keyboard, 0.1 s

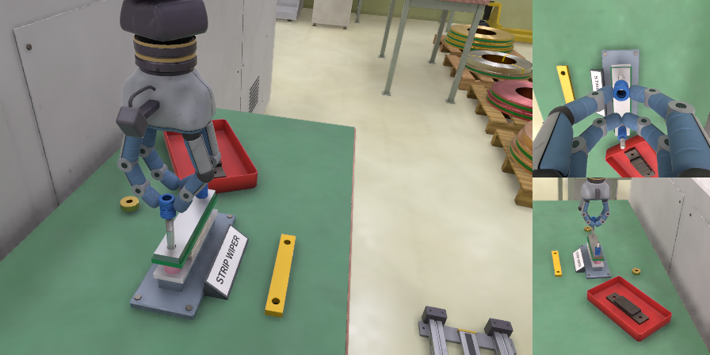R -92 286 408, -1 100 -1, -98 -1 19, 14, tips 19 -14 146, 18 16 146, -18 8 144, -18 -7 144. Base. Camera 433, 3 54 84, 100 -6 0

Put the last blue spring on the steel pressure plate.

> x14
